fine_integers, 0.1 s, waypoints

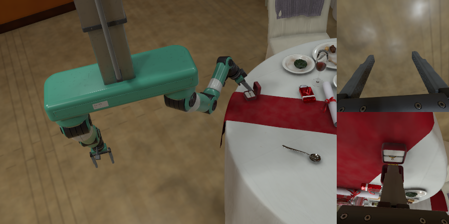R 335 -614 814, 2 -53 -85, 100 0 2, 0. L 337 211 527, 0 0 -100, 0 100 0, 80. Base. Camera -1073 -26 2195, 71 -8 -70, -23 -97 -12
33464,-61367,81415,19072,18954,-5233,0,33671,21063,52699,-3,31414,2,8000,0,0,0

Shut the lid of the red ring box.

33736,-62491,84283,19236,18946,-5102,16,33646,21072,52733,1,31409,7,8000,1,6,-2
